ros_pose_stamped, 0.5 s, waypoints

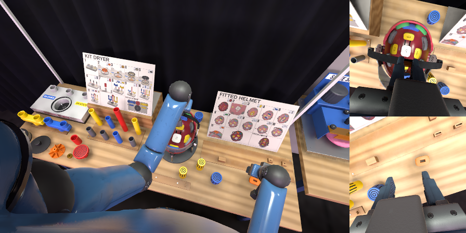R 406 -282 184, 34 -7 -94, -20 -98 0, 56. L 558 111 320, 31 6 -95, 1 -100 -6, 17. Base. Head 14 56. Camera 100 18 971, 54 14 -83, 25 -97 0
right_pose: {position: {x: 0.4064, y: -0.2817, z: 0.1839}, orientation: {x: 0.980, y: -0.097, z: 0.176, w: 0.017}}
right_gripper: {position: 0.0563}
left_pose: {position: {x: 0.5582, y: 0.1111, z: 0.3201}, orientation: {x: -0.988, y: -0.001, z: -0.155, w: 0.030}}
left_gripper: {position: 0.0167}
base: {forward: 0.0000, left: 0.0000, turn_left: 0.000}
head: {pan: 0.250, tilt: 0.976}

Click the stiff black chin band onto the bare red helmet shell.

right_pose: {position: {x: 0.4061, y: -0.2818, z: 0.1842}, orientation: {x: 0.980, y: -0.097, z: 0.176, w: 0.017}}
left_pose: {position: {x: 0.5610, y: 0.1104, z: 0.3139}, orientation: {x: -0.988, y: 0.001, z: -0.154, w: 0.028}}
left_gripper: {position: 0.0000}
head: {pan: 0.249, tilt: 0.976}
